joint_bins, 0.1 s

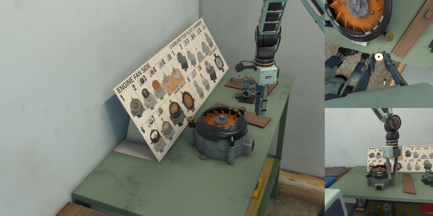R joints -3 35 -45 123 41 38 77, 358 -230 129, 0 -1 -100, 53 -84 1, 26. Torso joints 412. Base. Camera 139 925 807, 41 -76 -50, -90 -44 -6

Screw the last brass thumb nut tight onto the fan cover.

118 119 126 134 121 125 126 24 128 128 128 128
